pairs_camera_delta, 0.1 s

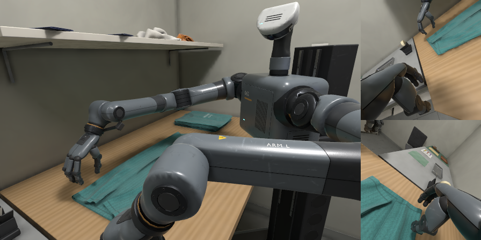R -309 183 670, 4 95 31, -53 28 -80, 50, tips 17 14 124, 27 80 125, 6 81 125, -16 81 121. L -76 255 365, 9 95 29, 92 3 -39, 50, tips 16 -14 124, 27 -80 124, 6 -81 124, -16 -80 121. Base. Camera 1251, -3 -95 -31

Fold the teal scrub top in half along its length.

R: position x=+0 y=+2 z=+0 grip=+2 thumb thumb_x=+0 thumb_y=-1 thumb_z=+0 index index_x=+0 index_y=+1 index_z=+0 middle middle_x=+0 middle_y=+1 middle_z=+0 ring ring_x=-1 ring_y=+1 ring_z=+0 | L: position x=-7 y=-5 z=+14 rotation rx=+0.9 ry=+5.4 rz=+2.1 grip=+2 thumb thumb_x=+0 thumb_y=+1 thumb_z=+0 index index_x=+0 index_y=-1 index_z=+0 middle middle_x=+0 middle_y=-1 middle_z=+0 ring ring_x=+0 ring_y=-1 ring_z=+0 | base forward=+0 left=+0 turn_left=+0.0
